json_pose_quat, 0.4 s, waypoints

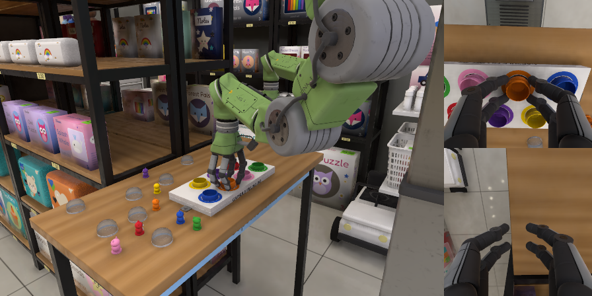R 482 -416 80, 0 0 -100, 0 100 0, 27, tips 18 -22 147, 18 21 147, -18 22 147, -18 -22 147. L 355 43 38, 0 0 -100, -1 100 0, 31, tips 18 24 147, 18 -23 147, -18 -23 147, -18 23 147. Base. Camera -105 649 403, 59 -74 -33, -79 -62 -2
{"right": {"position": [0.482, -0.416, 0.080], "rotation": [0.001, 0.002, -1.000, 0.001], "gripper": 0.027, "thumb": [0.018, -0.022, 0.147], "index": [0.018, 0.021, 0.147], "middle": [-0.018, 0.022, 0.147], "ring": [-0.018, -0.022, 0.147]}, "left": {"position": [0.355, 0.043, 0.038], "rotation": [0.001, -0.003, 1.000, -0.001], "gripper": 0.031, "thumb": [0.018, 0.024, 0.147], "index": [0.018, -0.023, 0.147], "middle": [-0.018, -0.023, 0.147], "ring": [-0.018, 0.023, 0.147]}, "base": [0.000, 0.000, 0.000]}

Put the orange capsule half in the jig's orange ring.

{"right": {"position": [0.482, -0.415, 0.080], "rotation": [0.000, 0.002, -1.000, 0.001], "thumb": [0.019, -0.022, 0.147], "index": [0.018, 0.022, 0.147], "middle": [-0.018, 0.021, 0.147]}, "left": {"position": [0.356, 0.049, 0.062], "rotation": [-0.004, -0.003, 1.000, -0.001], "gripper": 0.036, "thumb": [0.018, 0.021, 0.147], "index": [0.018, -0.022, 0.147], "middle": [-0.018, -0.022, 0.147], "ring": [-0.018, 0.022, 0.147]}}
